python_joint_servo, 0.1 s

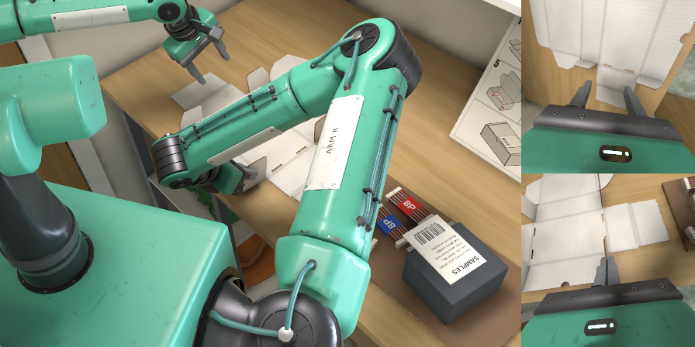R joints 103 3 -118 117 63 -96 146, 496 -14 50, 60 -34 -72, -49 -87 0, 2. L joints 102 34 -102 93 91 -68 -61, 681 127 141, 27 -17 -95, -82 47 -32, 62. Torso joints 548. Base. Camera -168 -353 909, 59 28 -76, 33 -94 -9
right.servo_j([1.796, 0.050, -2.061, 2.040, 1.100, -1.668, 2.553])
right.gripper.move(0.002)
left.servo_j([1.780, 0.596, -1.784, 1.620, 1.589, -1.180, -1.062])
left.gripper.move(0.062)
torso.move(0.548)
base.move(0.000, 0.000, 0.000)

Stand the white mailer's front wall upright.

right.servo_j([1.792, 0.207, -1.971, 2.003, 1.248, -1.490, 2.346])
right.gripper.move(0.000)
left.servo_j([1.780, 0.595, -1.783, 1.616, 1.591, -1.181, -1.065])
torso.move(0.547)
